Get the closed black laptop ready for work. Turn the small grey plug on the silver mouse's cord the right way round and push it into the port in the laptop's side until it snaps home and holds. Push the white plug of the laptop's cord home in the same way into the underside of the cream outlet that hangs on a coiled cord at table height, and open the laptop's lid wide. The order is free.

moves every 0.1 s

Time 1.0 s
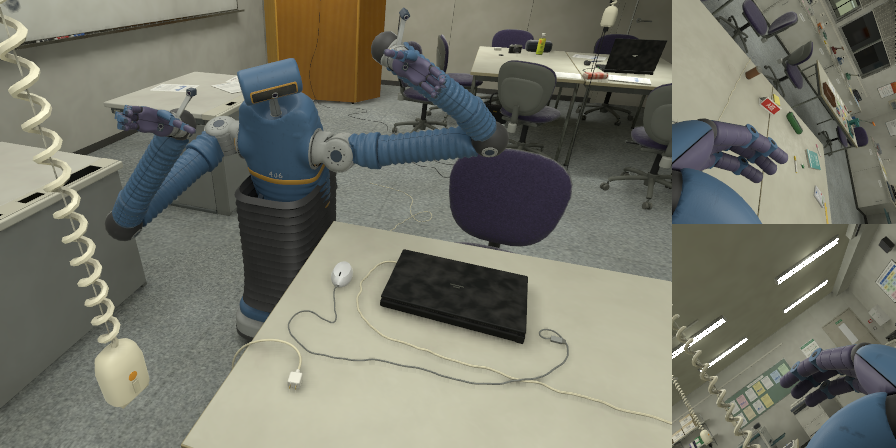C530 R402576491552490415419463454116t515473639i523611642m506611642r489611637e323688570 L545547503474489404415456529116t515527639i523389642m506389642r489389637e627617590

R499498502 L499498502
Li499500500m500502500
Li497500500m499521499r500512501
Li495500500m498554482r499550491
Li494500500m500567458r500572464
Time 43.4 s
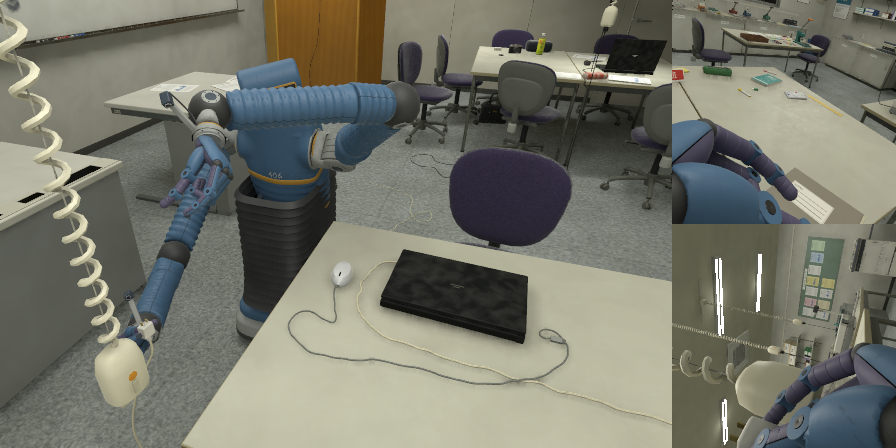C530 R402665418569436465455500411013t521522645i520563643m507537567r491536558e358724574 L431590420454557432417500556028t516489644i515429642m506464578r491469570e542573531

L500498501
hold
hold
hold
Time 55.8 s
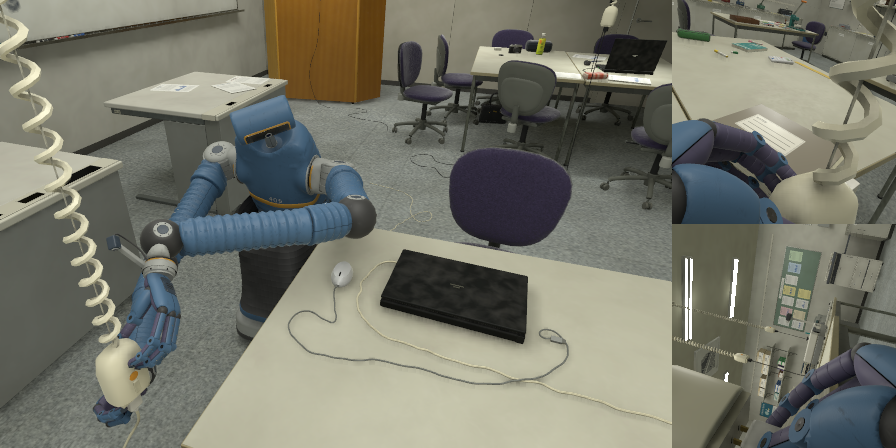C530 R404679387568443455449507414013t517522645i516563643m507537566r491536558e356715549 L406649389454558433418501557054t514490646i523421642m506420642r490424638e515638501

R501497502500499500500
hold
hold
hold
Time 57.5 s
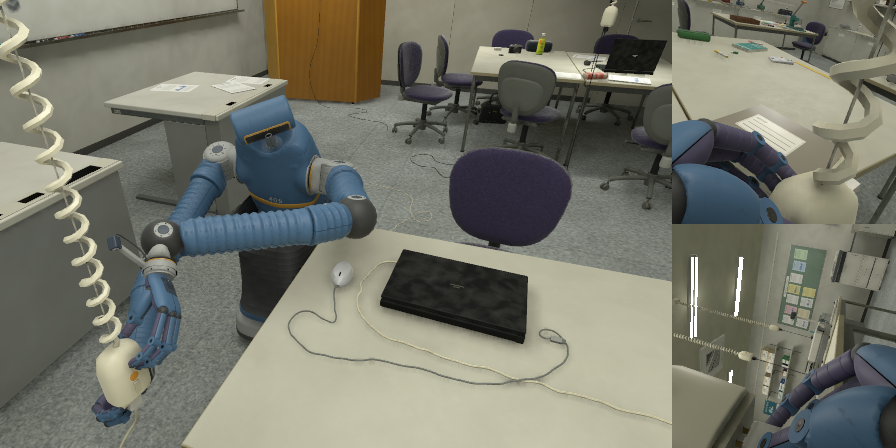C530 R404678386569442456449505414013t517522645i516563643m507537566r491536558e356713549 L406649389454558432418501557054t515490646i523421642m506420642r490424638e515638501

hold
hold
R501494502 L499501502
R501493502 L499502502
R502492502 L499503502
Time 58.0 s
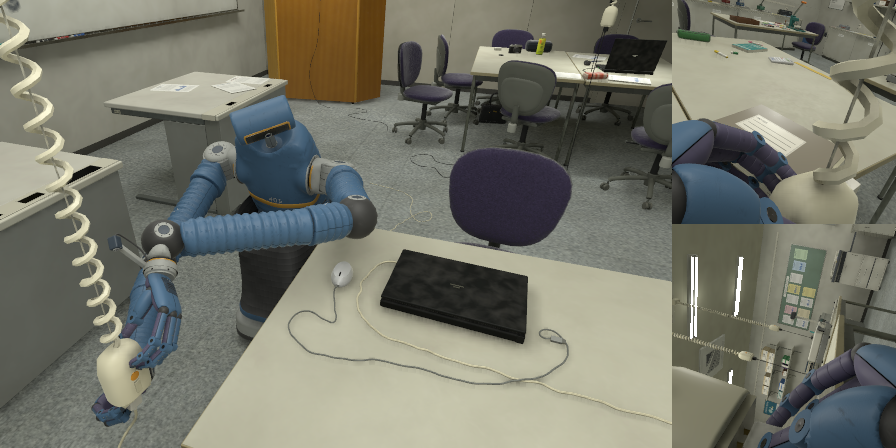C530 R404678387569442456449505414013t516522645i515563643m507537566r491536558e355713549 L406649389454558432418501557054t515490646i523421642m506420642r490424638e516638501

R502492502 L498503502
R502491501 L498504502
R502490501 L497505502
hold
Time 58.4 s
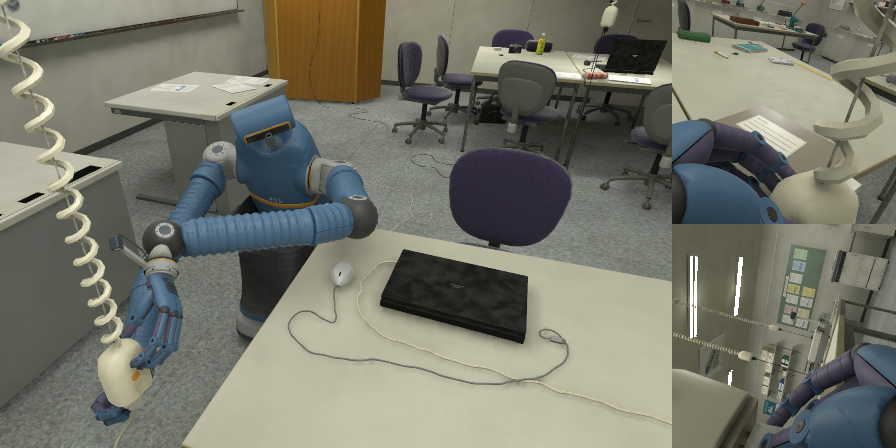C530 R404677387569443456449505414014t516521645i515563643m507537566r491536558e355713549 L407649389454557432418501557054t516489646i523421642m506420642r490424638e516639501

hold
hold
hold
Lt499474499
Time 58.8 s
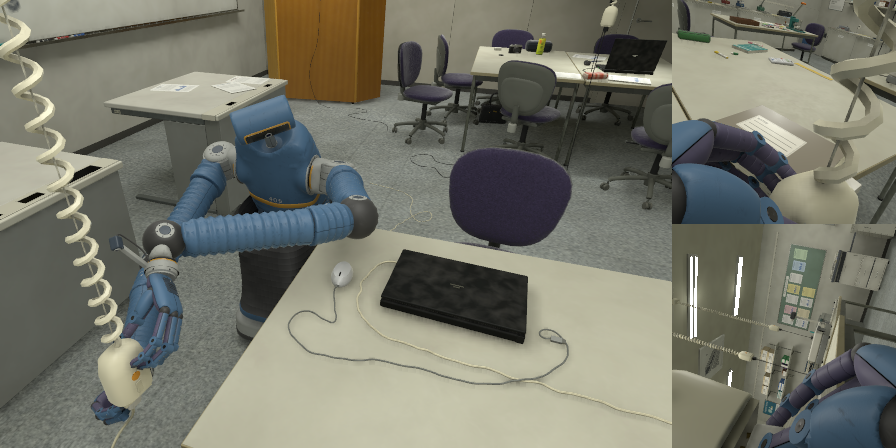C530 R404677387569443456449505414014t516521645i515563643m507537566r491536558e355713549 L407649389454557432418501557054t516489646i523421642m506420642r490424638e516639501

hold
hold
R504492501
hold
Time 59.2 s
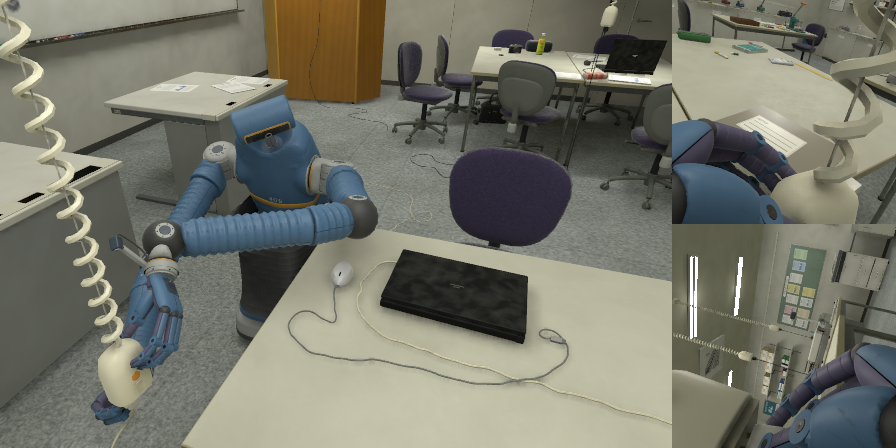C530 R404677387569443456449505414013t516522645i515563643m507537566r491536558e355713549 L407649389454557432418502557056t516491645i523421642m506420642r490424638e516639501

R504492501i502479492 L496504502
L495505502t498473501r501503500
R504491501
R504490501
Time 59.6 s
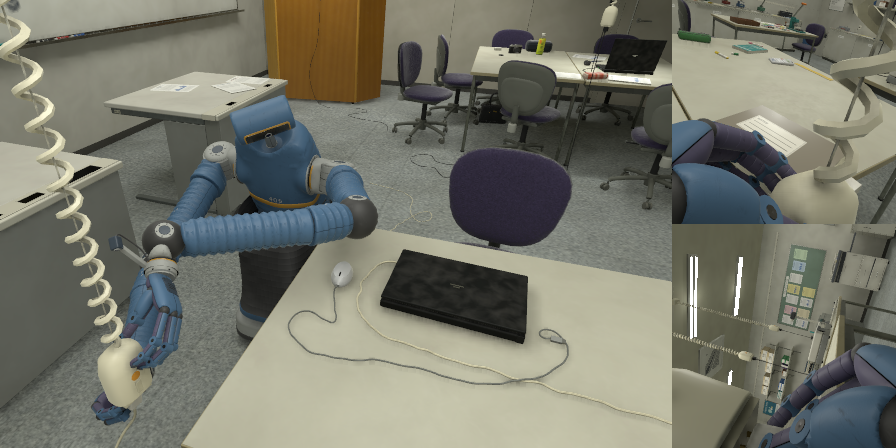C530 R404677387569443456449505414013t515522645i514563643m507537566r491536558e355713549 L407649390454557432418502557055t516490646i523421642m506420642r490424638e516639501

Rt501520499i503478491
R504489501 L495506503t501469500i498522495m500513497r499506498
hold
hold
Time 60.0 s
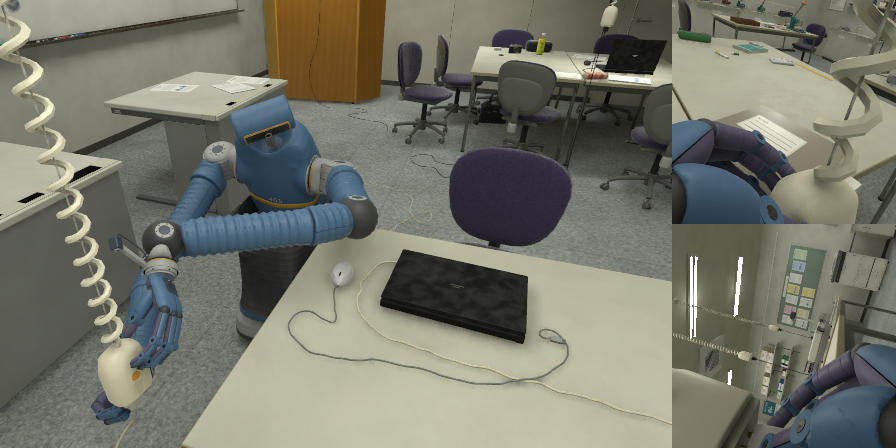C530 R404677387569443456449505414014t515521645i514563642m507537566r491536558e355713549 L407650390454557432418502557053t517487647i524420642m506419642r490423638e516639501

hold
R505489501t502531498i505470487 L496505502r500505499
Rt502533497i505468485
R505487501t502533497
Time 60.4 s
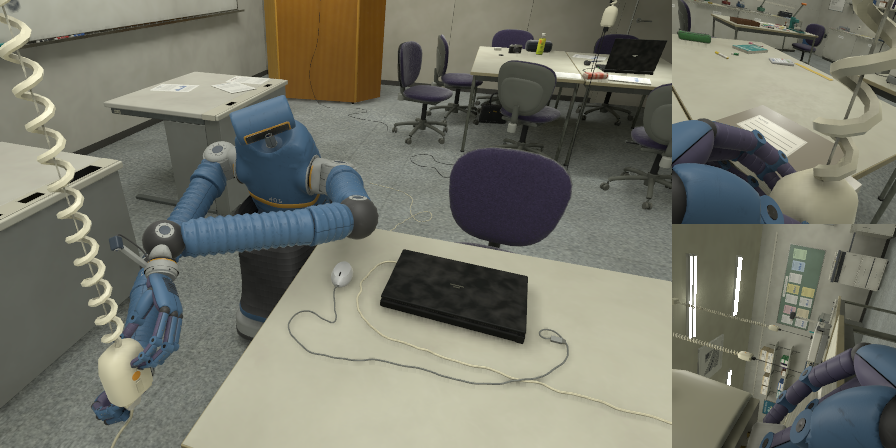C530 R404677387569443456449505414013t514523645i518563643m507537566r491536558e355713549 L407650390454557432418502557052t517485647i524419642m507419642r489423637e516639501

R505486501i501467484 Lt499474498i497522495
R504487501
R504486501
R505485501 L495505502t499474500r500505499
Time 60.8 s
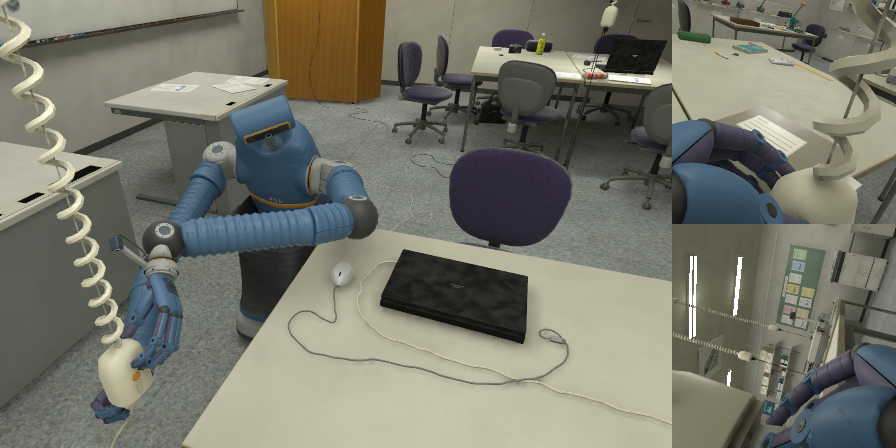C530 R404676387569443456449505414013t514523645i516563643m506537566r491536558e355713549 L407650390454557432418502557055t517488646i524419642m507418642r489423637e516639501

R505484501
hold
hold
hold
